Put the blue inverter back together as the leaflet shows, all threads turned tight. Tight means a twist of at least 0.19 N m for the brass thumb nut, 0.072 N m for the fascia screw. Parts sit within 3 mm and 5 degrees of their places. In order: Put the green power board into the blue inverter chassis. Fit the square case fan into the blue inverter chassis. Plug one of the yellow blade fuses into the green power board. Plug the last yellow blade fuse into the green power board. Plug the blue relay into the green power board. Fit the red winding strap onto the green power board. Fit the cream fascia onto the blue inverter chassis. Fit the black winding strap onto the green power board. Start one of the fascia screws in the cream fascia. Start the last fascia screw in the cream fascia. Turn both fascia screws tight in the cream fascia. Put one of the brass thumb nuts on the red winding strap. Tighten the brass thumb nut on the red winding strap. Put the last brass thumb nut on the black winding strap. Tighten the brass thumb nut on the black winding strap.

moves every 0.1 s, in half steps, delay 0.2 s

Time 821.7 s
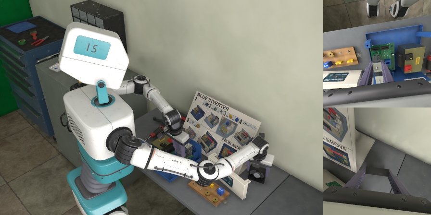C534 R607798547517593531588500452079e533732484 L514787570514598513432500574028e466716625

L500512500502500498500
L500504500
L500504500
L500504500
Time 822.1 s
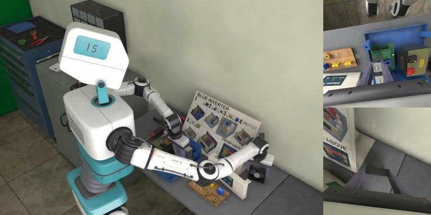C534 R607798547517593531588500452079e533732484 L514793570514598514432499574028e466718624

L500504500
hold
hold
hold
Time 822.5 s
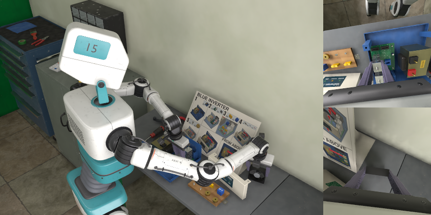C534 R607798547517593531588500452079e533732484 L514794570514598514432499574028e466719624

L500504500
L500508500
L500508500
L500506500
hold
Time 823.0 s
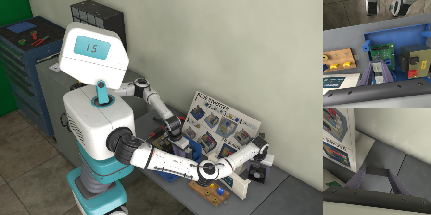C534 R607798547517593531588500452079e533732484 L514796570514598514432499574028e465720624

hold
L500504500500500500518
hold
hold
hold
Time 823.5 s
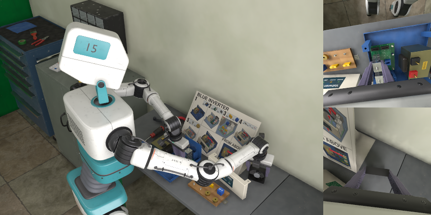C534 R607798547517594531588500452079e533732484 L514796570514598514432500574028e465720624

hold
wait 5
L500486500
L500464500
L500452500500492500500
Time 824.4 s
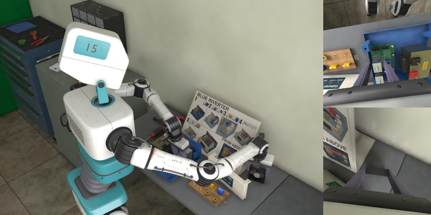C534 R607798547517593531588500452079e533732484 L514796570514598514432499574046e465720624

L500456500498480498500
L500458504496464496500
L499458512494450494500e497494508
L502458522493440491500
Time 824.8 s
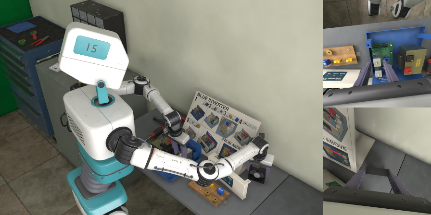C534 R607798547517593531588500452079e533732484 L514788570514598514427501569046e466716625

L503464534493434489500
R500490500 L503472542493430489483
R500472500 L502482550493430489500
R500448500 L502492554493430489500
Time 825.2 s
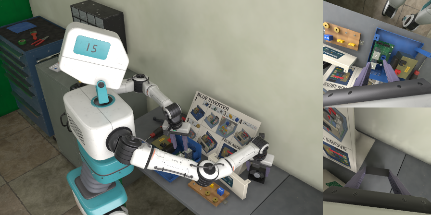C534 R607798547517593531588500452079e533732484 L514779575514598515405509530046e465714628

R500426500 L502498554493430487500
R498412502500502500500 L504500554493430487500
R492402505500504500500 L504498556493430487500
R473408514500506500500 L504498556493430487500e478518528
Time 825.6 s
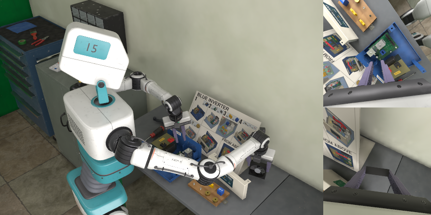C534 R607785547517593531587500452079e535726482 L515776588514598517406519470029e459715637

R452426527500508500500 L502500554493430487500
R431452541500510502500 L502500554493430487500
R416476548500510502500 L504500556493432487500
R408490553500508502500 L504498556493432485500
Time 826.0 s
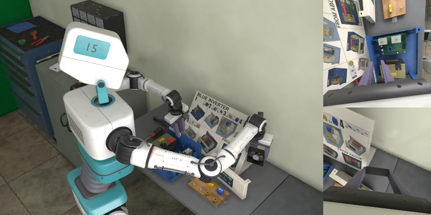C534 R601768550519593530585499448079e535722479 L515776599513597519433523430029e456718641

R404494555500508502500 L504498556493430485500
R404494555500508502500 L502498554493430485500
R406494555500510502500 L502500554493430485500
R406496555500510502500 L504498554493432485500
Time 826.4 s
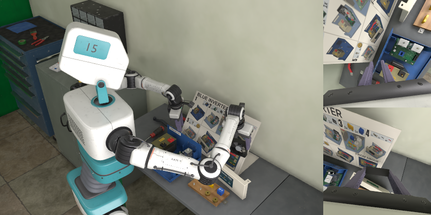C534 R581764561521594528581499441079e535723478 L516775611513597520481522404029e451720647

R406494555500510500500 L504498556493432485500
R406494555502510500500 L504500556495430486500
R406494555502508500500 L502500556495430486500
R408494553500508502500 L504498554493432483500
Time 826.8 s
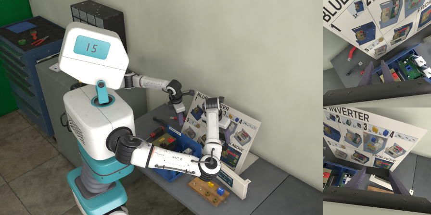C534 R560763573523594526576499435079e536724485 L516775624513597521534516407029e446723651

R408492553500510502500 L504498554493432483500
R414498550500508500500 L504498554493432483500
R427508543502506500500e496490556 L502498556493432483500
R448526530502506500500e498494532 L502500556495432484500
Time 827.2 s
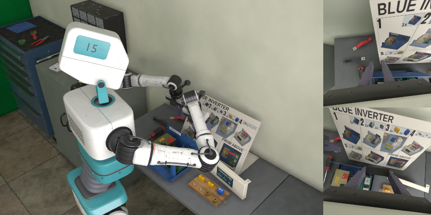C534 R539762585525594525571500430079e536726499 L517775636513597523578505438029e442725653

R471548516500506502500 L504500554495430484500
R490558505 L504498554493430481500
R498554502 L504498554493432481500
R500542500 L504498554495432482500
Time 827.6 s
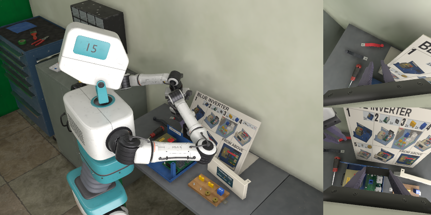C534 R527768591526593524568500427079e534726508 L517775649512596525599491487029e440727655

R500528500 L504498554495432482500
R500516500 L504500556493432481500
R500506500 L504504556493432481500
L503514546495434482500
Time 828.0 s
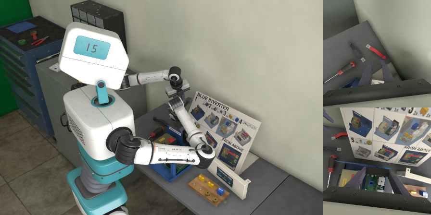C534 R527777592526594524568500426079e533731507 L518774661512596526589478539029e438728655

L501526534495438482500
L502534522497448484500
L501540512497462488500
L500548502499476492500
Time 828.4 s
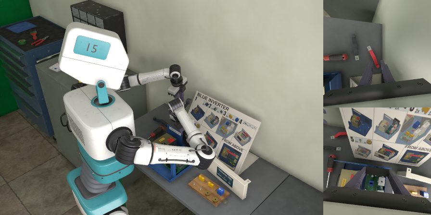C534 R527778592526594524568500426079e533731506 L518777671512595528555471578029e437731655

L500560500
L500564500
L500556500
L500540498
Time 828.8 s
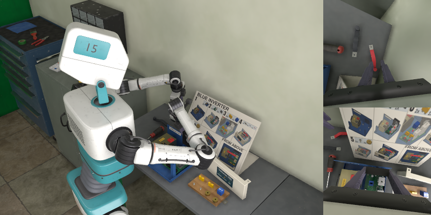C534 R527778592526594524568500426079e533731506 L519788673512595529536469588029e436736653

L500528500500500500500
L500516500
L498506500
hold
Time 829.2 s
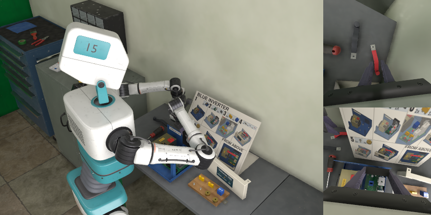C534 R527778592526594524568500426079e533731506 L519798673512595529537469588029e436740652

hold
hold
R506512502510500503500
R512524505518500505500
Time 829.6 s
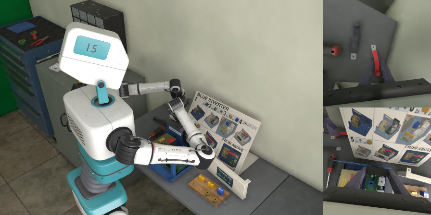C534 R527778592526594524568500426079e533731506 L518799673512595529537469588029e435740652

R510522501514498505500
R504514500
R500508502
R502506500
